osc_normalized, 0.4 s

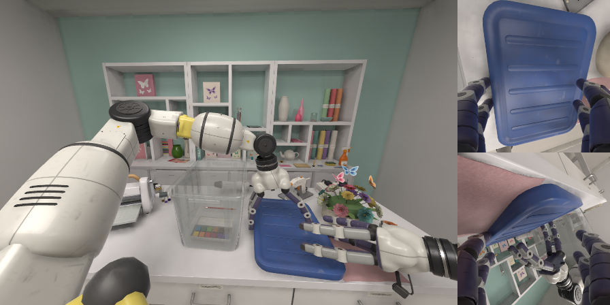R 702 128 88, 3 95 -31, -93 14 34, 202, tips 29 -116 235, 29 116 235, -29 117 235, -29 -117 235. L 707 290 59, 15 -19 -97, 56 -79 24, 202, tips 29 117 235, 29 -117 235, -29 -117 235, -29 117 235. Camera 142 63 500, 72 65 -25, 67 -74 0

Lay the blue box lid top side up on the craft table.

[0.051, -0.083, 0.014, 0.000, 0.000, 0.000, -0.90, 0.000, 0.000, 0.000, 0.000, 0.000, 0.000, 0.000, 0.000, 0.000, 0.000, 0.000, 0.000, -0.062, 0.092, 0.014, 0.000, 0.000, 0.000, -0.94, 0.000, 0.000, 0.000, 0.000, 0.000, 0.000, 0.000, 0.000, 0.000, 0.000, 0.000, 0.000]
